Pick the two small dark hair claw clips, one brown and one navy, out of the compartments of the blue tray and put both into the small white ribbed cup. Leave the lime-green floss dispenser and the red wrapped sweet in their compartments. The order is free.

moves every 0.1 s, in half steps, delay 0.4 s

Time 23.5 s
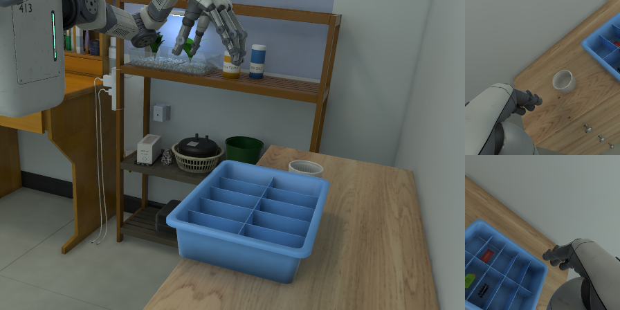C520 R492525451501600500595499469096t515488623i521606624m504606625r487607622l472604602e429498405 L491539545499600500405499531096t515512623i521394624m504394625r487393622l472396602e435533593

hold
Lm500502500
Li498500500m500519499r500511501l500502501
Li496500500m500544485r500542494l502524507
Li495500500m501554462r502563467l506554496
Lm502540457r503550448l507560468
Li498500500m502517470l505537455
Lm501504488l501510465
Lm500501494l500500486
Lt500499500i500501500m500500495r500499495l500499494
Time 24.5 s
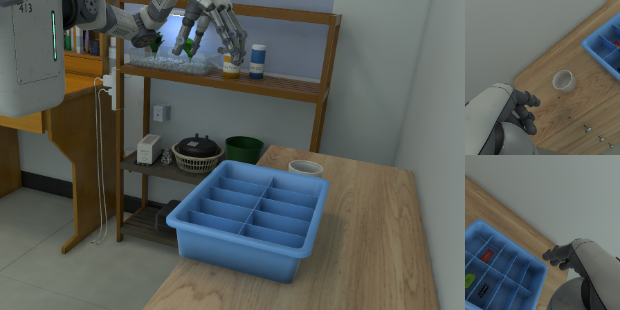C520 R492525451501600500595500469096t515488623i521606624m504606625r487607622l472604602e429498405 L492539545499600500405499531076t515512623i517395624m505448598r489451601l476439605e435533593

R497500488 L503504486t500488501i500511501
R489500469 L508510462t500485501i500513501
R486500457 L508512448502500498500t500485501i500515501e510448504
R486500455 L508514448t500487500i500514500e522478495
R488500457 L510514450t500497500i500503500e545520472
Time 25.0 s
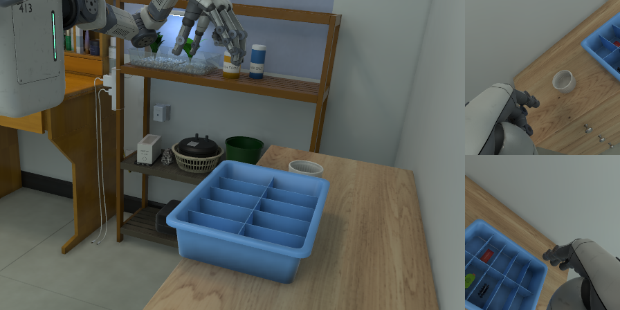C520 R491525450501600500595499469096t515488623i521606624m504606625r487607622l472604602e429498405 L492540545499600500405499531070t515511623i515396624m506457575r490460568l478461561e435533593

R486500455 L513516445500500500500t500486499i500513499m500500499r500500498l500500499e560544455
R481500441 L516522423t500495500i500505500m500500501r499500500l501500500
R477502429 L516526405502500498500t500496500m500500501r500500501
R476502423 L517528397r500500501e572522421
R475500425 L519528397502500498500e562514421
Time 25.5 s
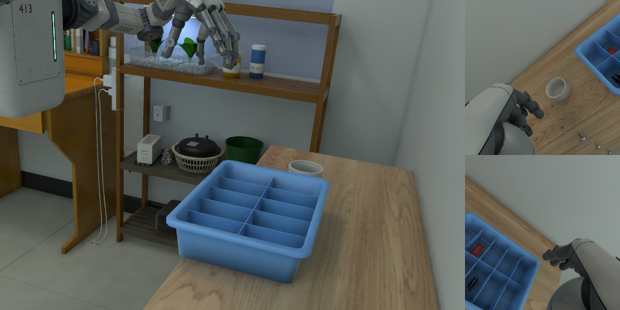C520 R487525438501600500595499469096t515488623i521606624m504606625r487607622l472604602e422501396 L494544530500600501405500531039t515490624i515417625m506456574r490460566l478461559e444530588

R479498435 L519528403504500498500
R484500447 L519530401502500498500
R488502459 L519534401502500496500
R491500472 L519534401
L518536405502500498500
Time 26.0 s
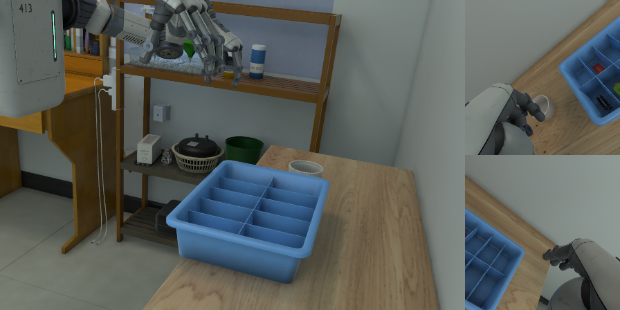C520 R482525420501600500595499469096t515488623i521606624m504606625r487607622l472604602e411504388 L498550506501600503405500531032t515486624i515421625m506456575r490460566l479461560e459536571

L518540405502500498500
R500500500 L518544407502500498500
L516548409
L516554415500500498500
L516560425502500498500
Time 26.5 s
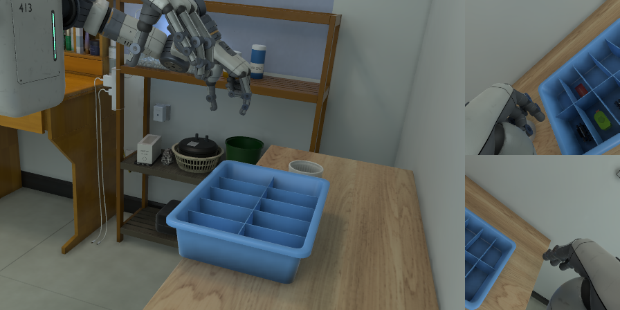C520 R479525413501600500595499469096t515488623i521606624m504606625r487607622l472604602e404506384 L504561476503600507405501531032t515486624i515421625m506456575r490460566l479461560e469541542

L513562443502500498500
L508558460e491512472
L505546480500498498500
L502532492
L500518498
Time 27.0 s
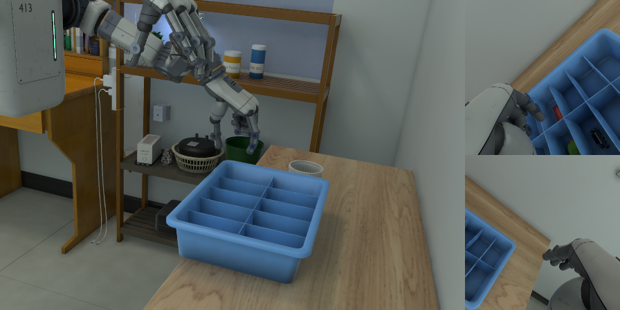C520 R479525412501600500595499469096t515488623i521606624m504606625r487607622l472604602e404506384 L507575455504599509405501531033t515486624i515421625m506456575r490460566l479461560e467544523

hold
hold
hold
L500518498506502498500
L498538496514502497500
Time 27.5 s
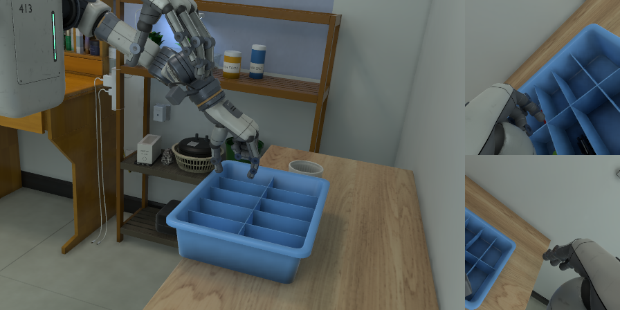C520 R479525412501600500595499469096t515488623i521606624m504606625r487607622l472604602e404506384 L508582452505599510405502530033t515486624i515421625m506456575r490460566l479461560e466546521

L496552494518502495500
L498556496518500495500
L498560498514500495500
L500558498508502496500
L500552498
L500548500
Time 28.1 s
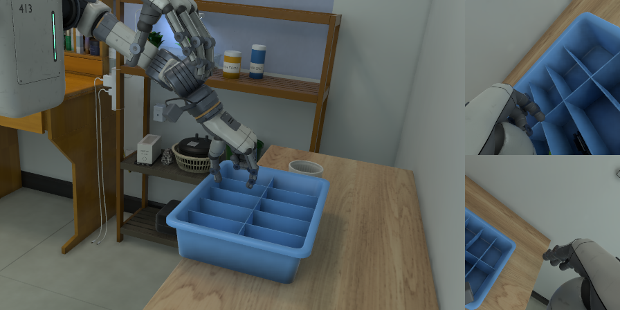C520 R479525412501600500595499469096t515488623i521606624m504606625r487607622l472604602e404506384 L508591452508598519405502532033t515486624i515421625m506456575r490460566l479461560e464548516

L500540500
L500530500
L500522500
L500514500
hold
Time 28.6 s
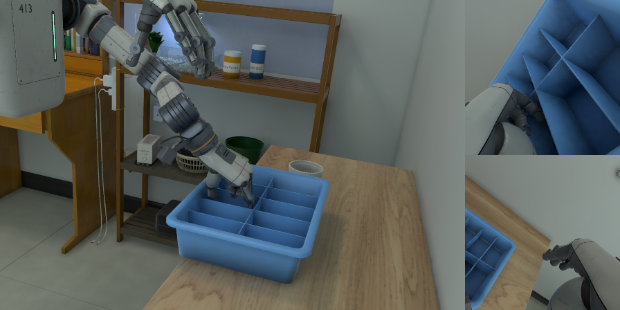C520 R479525412501600500595499469096t515488623i521606624m504606625r487607622l472604602e404506384 L507605452510596525405501532033t515486624i515421625m506456575r490460566l479461560e460553514

hold
hold
Lt500488500i500512500
hold
Lt500496500i500504500
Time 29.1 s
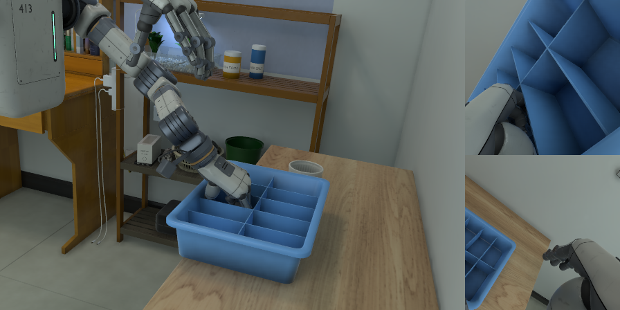C520 R479525412501600500595499469096t515488623i521606624m504606625r487607622l472604602e404506384 L507609451510596525405502533033t515486624i515421625m506456575r490460566l479461560e459554513

Lt500499499i500501499m500500498r500500498l500500499
Li500502499m500500497r500500497l500500498
Lt500495499i500505499m500500497l500500497
Lm500500497r500499498
hold
hold
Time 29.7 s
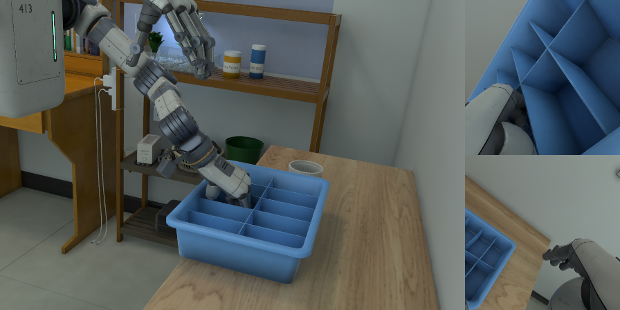C520 R479525412501600500595499469096t515488623i521606624m504606625r487607622l472604602e404506384 L507609451510596524405502533024t515481625i515427626m506456574r490460566l479461559e459554513

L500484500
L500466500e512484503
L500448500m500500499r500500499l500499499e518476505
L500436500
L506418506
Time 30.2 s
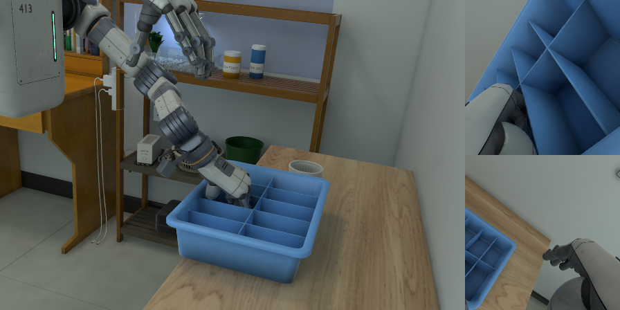C520 R479525412501600500595499469096t515488623i521606624m504606625r487607622l472604602e404506384 L507609452510596525405502533024t515480624i515427625m506456570r490459563l479461557e459553513

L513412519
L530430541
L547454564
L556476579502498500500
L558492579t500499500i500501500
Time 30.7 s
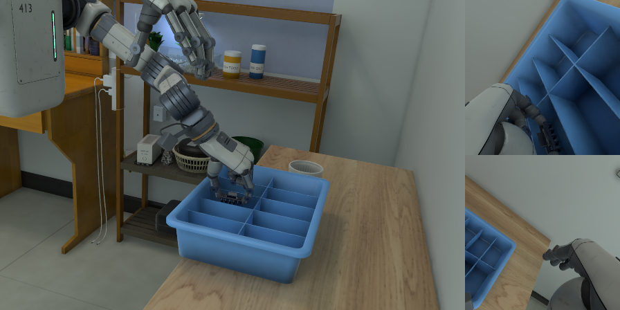C520 R479525412501600500595499469096t515488623i521606624m504606625r487607622l472604602e404506384 L508592452510596524405502533024t515480624i515427625m506456569r490459562l478460556e465546516

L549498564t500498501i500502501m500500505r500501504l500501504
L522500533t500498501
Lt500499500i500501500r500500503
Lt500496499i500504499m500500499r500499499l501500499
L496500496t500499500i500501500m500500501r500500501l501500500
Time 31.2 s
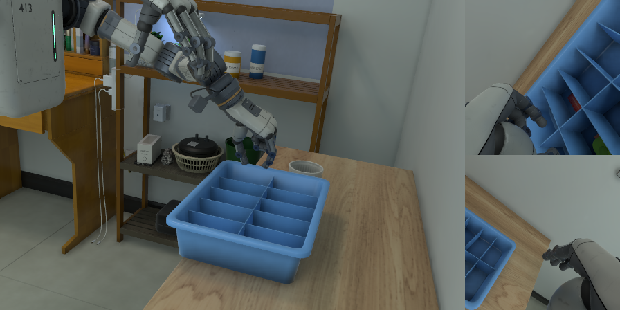C520 R479525412501600500595499469096t515488623i521606624m504606625r487607622l472604602e404506384 L522583471510596525405502532017t515476624i515431625m506457569r490459562l478460556e468543530

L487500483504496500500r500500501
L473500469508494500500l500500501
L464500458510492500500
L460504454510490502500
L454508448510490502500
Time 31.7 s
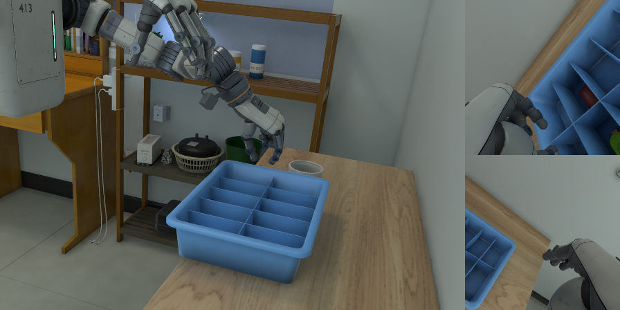C520 R479525412501600500595499469096t515488623i521606624m504606625r487607622l472604602e404506384 L523583473510596525405502532012t515473624i515434625m506457573r490460565l479461559e468543531

L453518444512490501500
L458538452510490500500
L468554464508492502500e478500449
L481562479e489496469
L494558492502498500500e495496486
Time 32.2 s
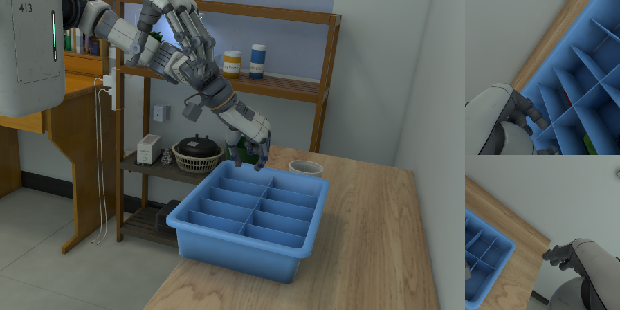C520 R479525412501600500595499469096t515488623i521606624m504606625r487607622l472604602e404506384 L512584460506593535403498524014t515473624i515433625m506457574r490460566l479461560e465543513

L500552498e496498492
L502542500e496502494
L500534500e494506496
L500526500
L500518500
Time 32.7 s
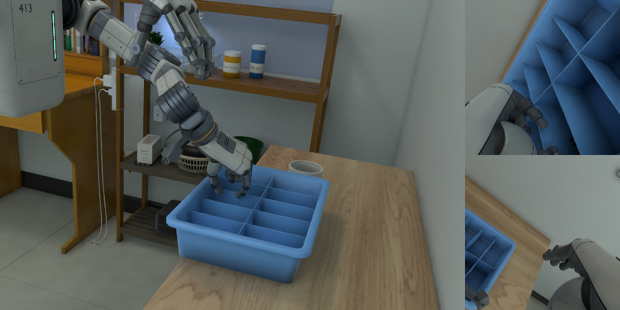C520 R479525412501600500595499469096t515488623i521606624m504606625r487607622l472604602e404506384 L506597454504591541402496519014t515473624i515433625m506457574r490460566l479461560e462543505

L500510500
L500504500
hold
hold
L502500500496502498500
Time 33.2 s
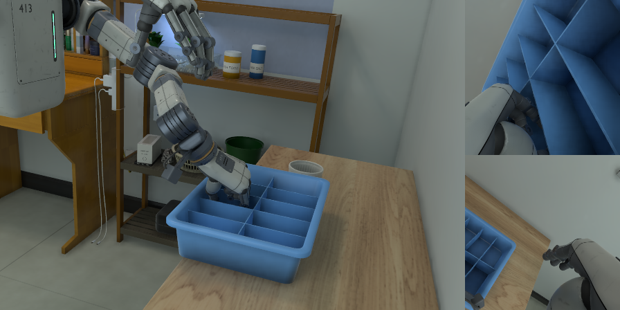C520 R479525412501600500595499469096t515488623i521606624m504606625r487607622l472604602e404506384 L506605454504591540402496519013t515473624i515433625m506457574r490460566l479461560e460544503

L504500498492506494500
L508498496488508491500
L510498494486510489500t502499500
L510498494484512489500
L508498494484512489500t502499500
L510500494484512489500t502499500
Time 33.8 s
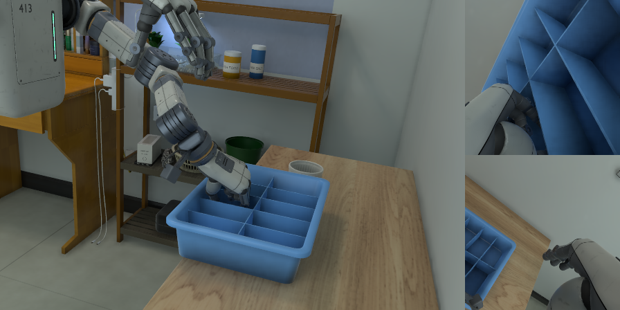C520 R479525412501600500595499469096t515488623i521606624m504606625r487607622l472604602e404506384 L506605454506592538402498521014t514474624i515433625m506457574r490460566l479461560e461545505

L510500494484512491500
L508500496486508493500
L506500498490506496500
L504496498494504496500t502499500
L500492500498502500500
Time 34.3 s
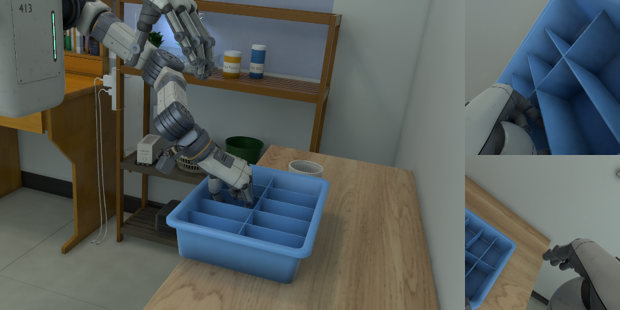C520 R479525412501600500595499469096t515488623i521606624m504606625r487607622l472604602e404506384 L509605451518596523405511530014t514473624i515433625m506457574r490460566l479461560e463547514

L498488504496500506500t500500499
L494486506491498512500t499501500
L494486510489498518500
L494486510487498519500
L494488510487498519500t499500500
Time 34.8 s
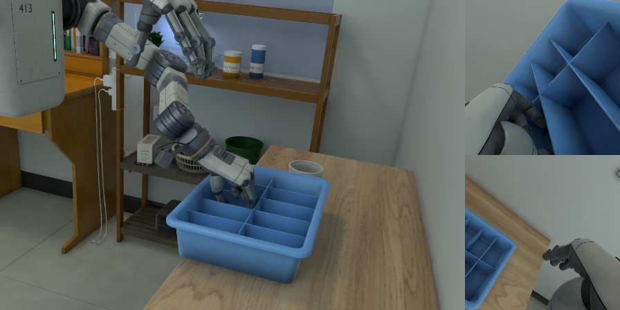C520 R479525412501600500595499469096t515488623i521606624m504606625r487607622l472604602e404506384 L511603450522596514407516534013t517472624i515433625m506457574r490460566l479461560e465547519

L494492508489498518500
L498494504
hold
L500500500500500500500
hold
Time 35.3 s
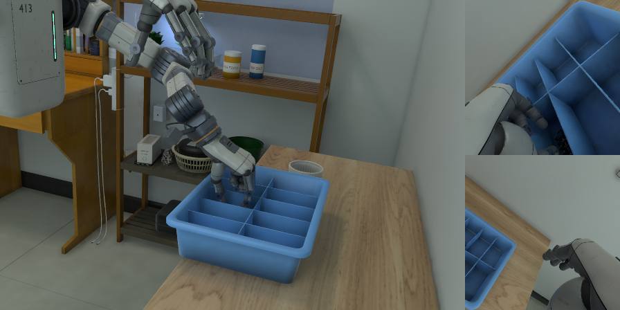C520 R479525412501600500595499469096t515488623i521606624m504606625r487607622l472604602e404506384 L508600452506600504405504531014t515474624i515433625m506457574r490460566l479461560e466547526

Lt500506500i500494500
L498504498504496500500t500512500i500488500
L498508496510492498500e499492476
L498512494514492497500
L498514494514492497500
L496520492514492497500
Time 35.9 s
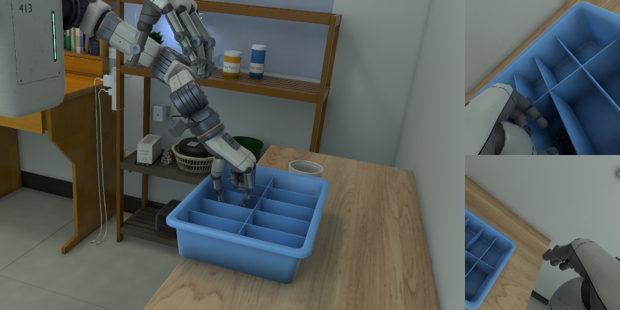C520 R479525412501600500595499469096t515488623i521606624m504606625r487607622l472604602e404506384 L508599453503600503405502530018t515477624i515430626m506457574r490460566l479461560e466547526

L496524494512492499500
L498524498
L500522500502498500500
L498518500
L498522502
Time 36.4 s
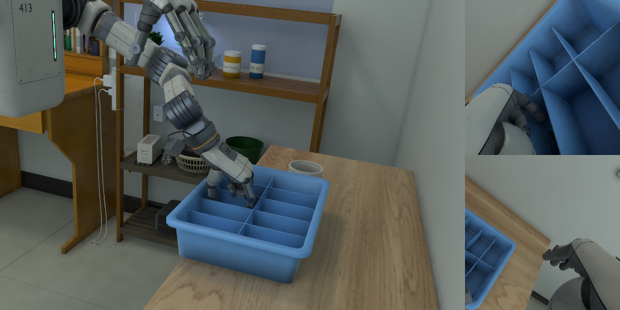C520 R479525412501600500595499469096t515488623i521606624m504606625r487607622l472604602e404506384 L507604451505599516403501523031t515485624i515421626m506457574r490460566l479461560e465546517

L502516504
hold
hold
hold
Lt501488500i500512500
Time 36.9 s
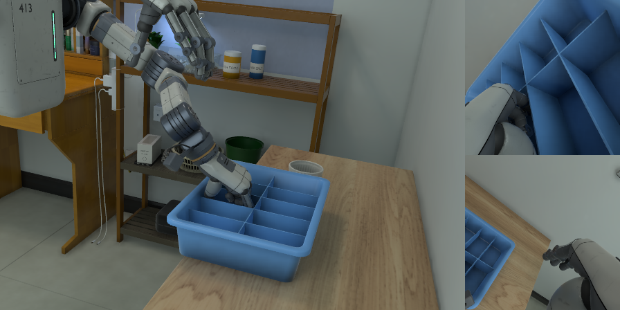C520 R479525412501600500595499469096t515488623i521606624m504606625r487607622l472604602e404506384 L507608451505598518402501522032t515485624i515421626m506457575r490460566l479461560e463548514

Lt501496500i500504500m500500499r500500499l500500499
Lt501495499i500504499m500500497r500500498l500500498
Lt500495499i500503499r500500497l500500497
Lm500500497r500500497
Li500504500m500500498l500499498
Lm500500498r500499498
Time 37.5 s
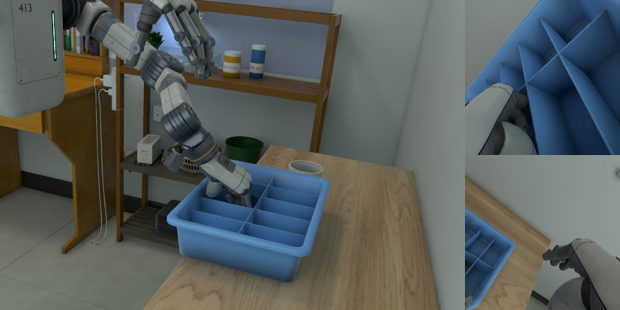C520 R479525412501600500595499469096t515488623i521606624m504606625r487607622l472604602e404506384 L507608451505598517402501522023t515480624i515427626m506457574r490460566l479461559e463548514

Lt501497500
hold
Lt500498500i500502500
Lt500500499i500499500r500501501
L500502502504504498500t500502500i500498500m500500501
L500504504512508495500t500504500i500496500
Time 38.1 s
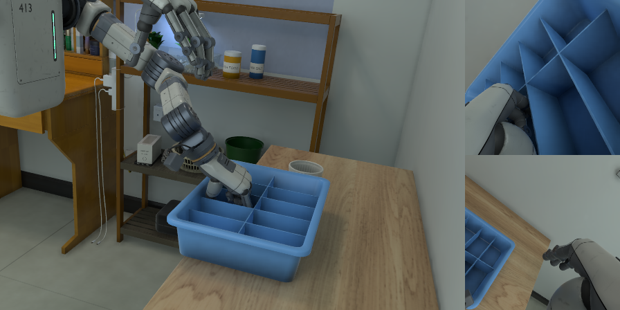C520 R479525412501600500595499469096t515488623i521606624m504606625r487607622l472604602e404506384 L507608451505598517402501522022t514479624i515428625m506457570r490459562l478460556e463548514

L502502502514508495500
L502500500
L500500500
hold
hold
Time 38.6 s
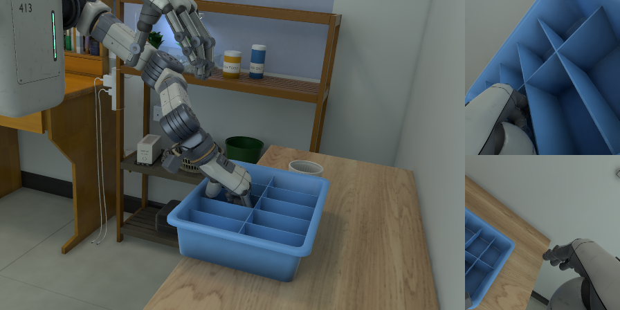C520 R479525412501600500595499469096t515488623i521606624m504606625r487607622l472604602e404506384 L507609452507597521403502525025t514481624i515425626m506457570r490460562l478460556e463548514

Lt501495501i500506500m500500504r500500504l501501504
hold
Lt500495500i500506500
Lt501498499i501503499
Lt501496499i501505499m500500498r500500498l500500498
Lt501495499m500500497r500500497
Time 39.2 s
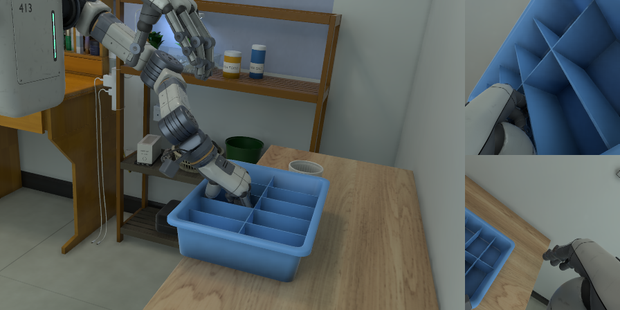C520 R479525412501600500595499469096t515488623i521606624m504606625r487607622l472604602e404506384 L507609452508597524404502526024t515481625i515426626m506457573r490460565l479461558e463548513

Ll500500498
Lm500500498r500499498l500499498
hold
hold
L500492500
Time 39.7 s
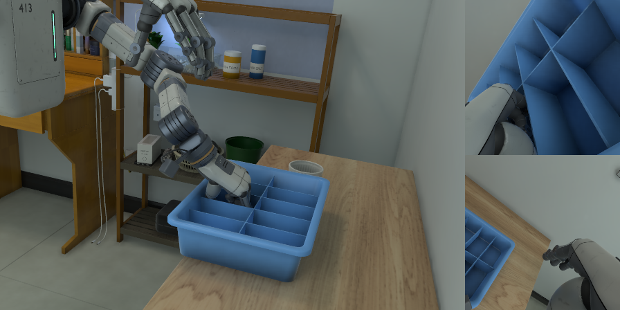C520 R479525412501600500595499469096t515488623i521606624m504606625r487607622l472604602e404506384 L507609452508597524404502527022t515480624i515428625m507457572r490460564l479461558e463547513

L500482500
L500472500
L500464500
L500462500
L500468500
L500482500
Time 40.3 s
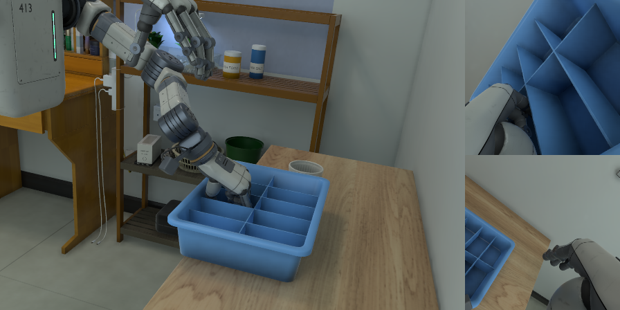C520 R479525412501600500595499469096t515488623i521606624m504606625r487607622l472604602e404506384 L507606452508597524404502527021t515479624i515428625m507457570r490459563l479460556e464546513

hold
hold
hold
L500484500
L500466500e510480506
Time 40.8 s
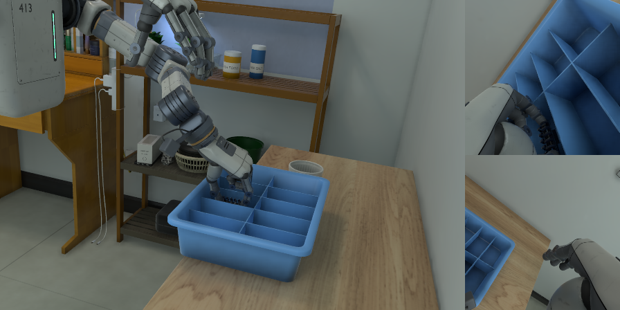C520 R479525412501600500595499469096t515488623i521606624m504606625r487607622l472604602e404506384 L507599452509597524404502527021t515479624i515428625m507457570r490459563l479460556e465544514

L506448506e515472513
L513442517e517472521
L530446539e518474539
L545458562
L558472577
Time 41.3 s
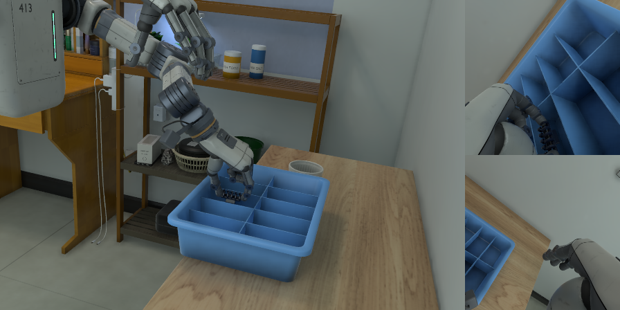C520 R479525412501600500595499469096t515488623i521606624m504606625r487607622l472604602e404506384 L508593453509597524404502527021t515479624i515428625m507457570r490459563l479460556e467541516

L560490581
L562498581
L560500579
L562500581e502488552
L560500583
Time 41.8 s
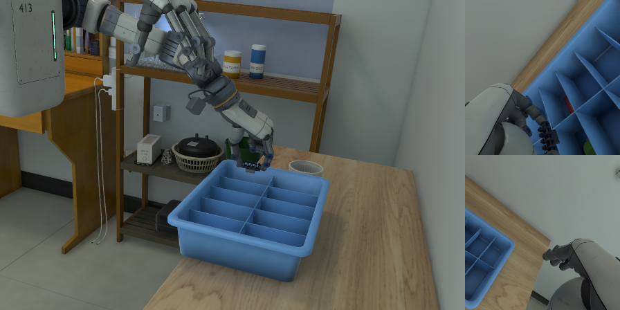C520 R479525412501600500595499469096t515488623i521606624m504606625r487607622l472604602e404506384 L519583467509597524404502526021t515479624i515428625m507457570r490459563l479460556e471536526

L562498583
L562500581
L560502579
L560502581
L558506579
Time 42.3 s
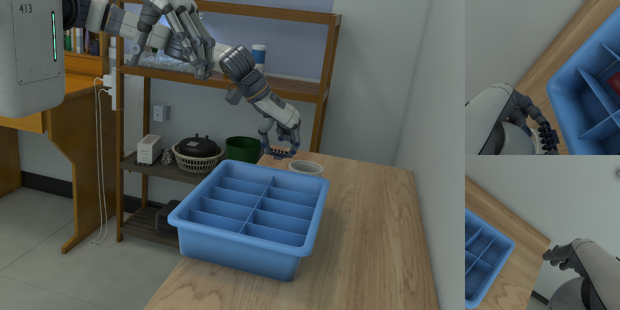C520 R479525412501600500595499469096t515488623i521606624m504606625r487607622l472604602e404506384 L537583491508597524404502526021t515479624i515428625m507457570r490459563l479460556e471534543

L555514573
L545526560
L534536542
L519538523
L508534510
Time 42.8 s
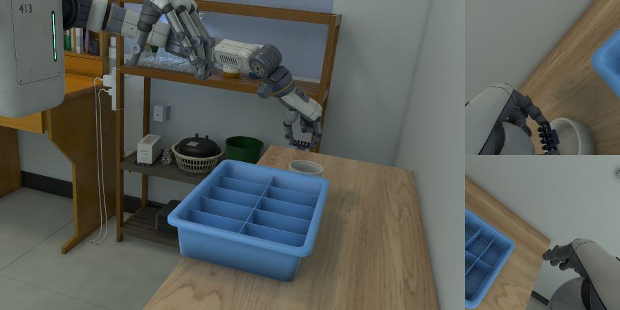C520 R479525412501600500595499469096t515488623i521606624m504606625r487607622l472604602e404506384 L552584510508597524404501526021t515479624i515428625m507457570r490459563l479460556e471533547

L502518502
hold
hold
L500500500
hold
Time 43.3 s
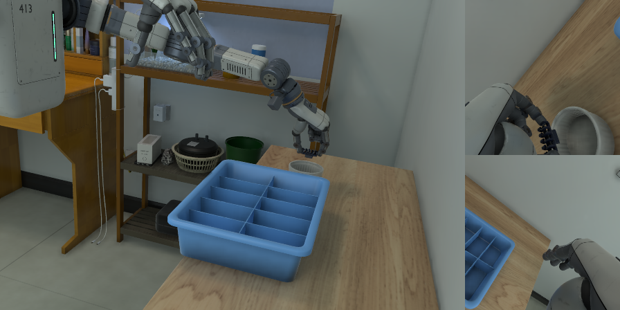C520 R479525412501600500595499469096t515488623i521606624m504606625r487607622l472604602e404506384 L558593519508597524404502526021t515479624i515428625m507457570r490459563l479460556e471535543

L500502500
L498512500
L496524500
L496528500
L498526500
L500522502
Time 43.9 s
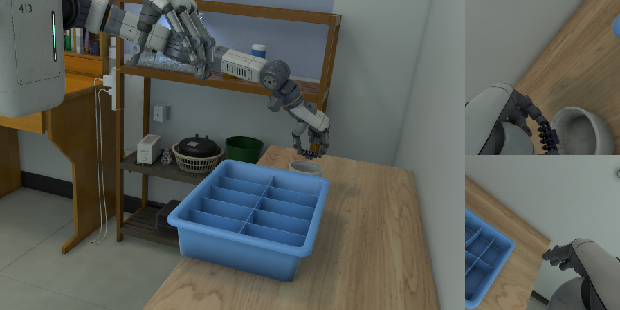C520 R479525412501600500595499469096t515488623i521606624m504606625r487607622l472604602e404506384 L558594518509597524404502526021t515479624i515428625m507457570r490459563l479460556e471536542

L500514500
L500506498
hold
hold
hold
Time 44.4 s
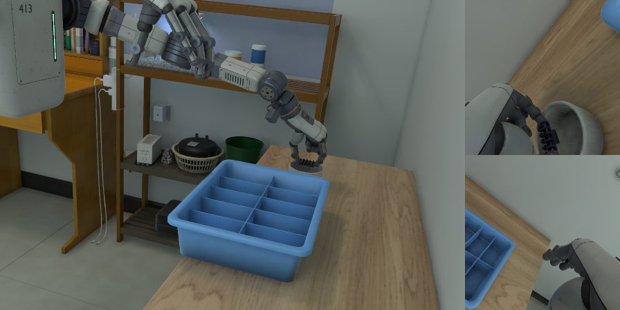C520 R479525412501600500595499469096t515488623i521606624m504606625r487607622l472604602e404506384 L558600519509597524404502526021t515479624i515428625m507457570r490459563l479460556e470538541

Lt500498500i500502500m500500499
Lt499500500i500501500m500500499
Lt500502500i500498500m500500501
Lt500503500i500497500m500500501
Li500497500
Li500498500m500500501r500500501l500500501
Lt500501500m500500502r500500502l500500502
Li500499500m500500503l500501503
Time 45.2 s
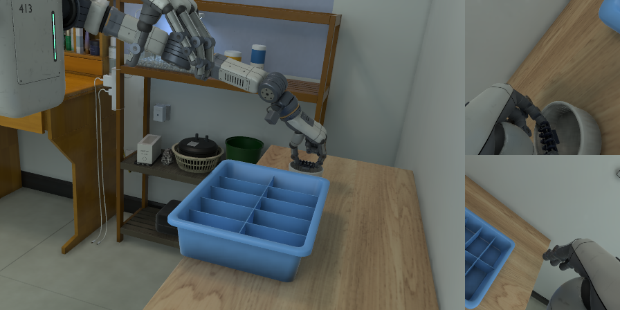C520 R479525412501600500595499469096t515488623i521606624m504606625r487607622l472604602e404506384 L558600518509597524404502526022t515480624i515428625m507457570r490459563l479460556e470538540

Lr500500502
hold
Lr500501501
hold
hold
L500476500m500500501
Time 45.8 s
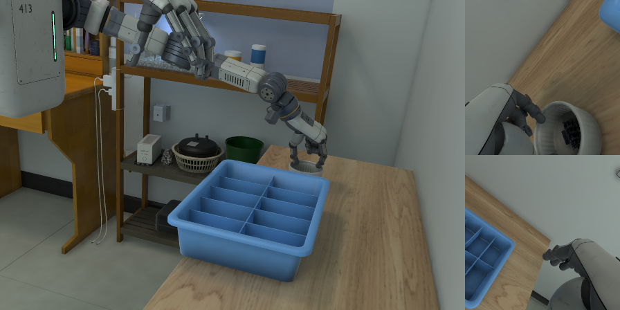C520 R479525412501600500595499469096t515488623i521606624m504606625r487607622l472604602e404506384 L558600518509597524404502526027t515482624i515424625m507457574r490459565l478461559e470538540

L498450500e505476526
L492430494e502468536
L479426483498500502500e500472538
L460434464496502502500e496480540
L444448447494502502500e494488534
L431472437494502504500e495496524
L425488432494502504500
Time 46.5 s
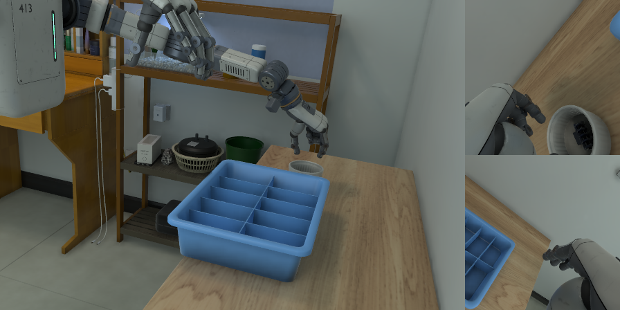C520 R479525412501600500595499469096t515488623i521606624m504606625r487607622l472604602e404506384 L557591518509597524404502526027t515482624i515424625m507457575r490460566l478461559e471534545

L423498430494502504500
L425502430494502504500
L425506430494502506500
L427508431494502506500
L439510441494502504500
